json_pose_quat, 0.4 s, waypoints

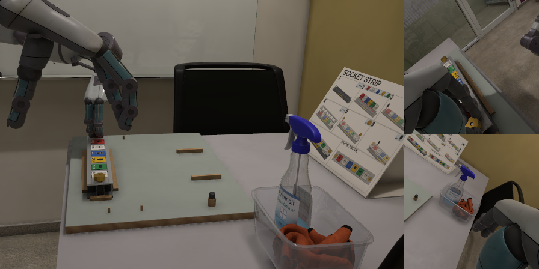R 613 -323 313, 0 0 -100, 100 0 0, 119, tips 21 -14 152, 30 130 154, 6 130 155. L 657 346 79, 1 -2 -100, 15 99 -2, 13, tips 23 -41 153, 34 -74 154, 8 -75 154. Base. Camera 638 -946 487, 24 92 -31, 97 -24 5
{"right": {"position": [0.613, -0.323, 0.313], "rotation": [0.001, 0.707, 0.707, 0.000], "gripper": 0.119, "thumb": [0.021, -0.014, 0.152], "index": [0.030, 0.130, 0.154], "middle": [0.006, 0.130, 0.155]}, "left": {"position": [0.657, 0.346, 0.079], "rotation": [0.003, 0.074, 0.997, -0.008], "gripper": 0.013, "thumb": [0.023, -0.041, 0.153], "index": [0.034, -0.074, 0.154], "middle": [0.008, -0.075, 0.154]}, "base": [0.000, 0.000, 0.000]}

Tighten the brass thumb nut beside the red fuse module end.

{"right": {"position": [0.613, -0.323, 0.312], "rotation": [0.000, 0.707, 0.707, 0.000]}, "left": {"position": [0.659, 0.344, 0.080], "rotation": [-0.003, 0.447, 0.894, -0.008], "gripper": 0.000, "thumb": [0.021, -0.062, 0.145], "index": [0.032, -0.063, 0.150], "middle": [0.008, -0.065, 0.149]}}
